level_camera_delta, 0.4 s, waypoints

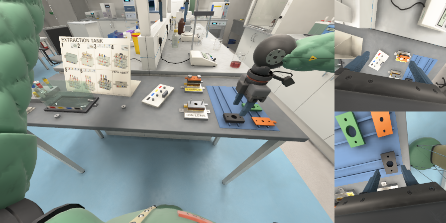R 298 308 343, 0 100 0, -7 0 -100, 58. L 30 54 747, 0 100 0, 100 0 -7, 110. Base. Camera 390, 0 69 72, 100 0 0

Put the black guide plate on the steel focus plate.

R501559501500500500500 L499500501500500500500 B500500500
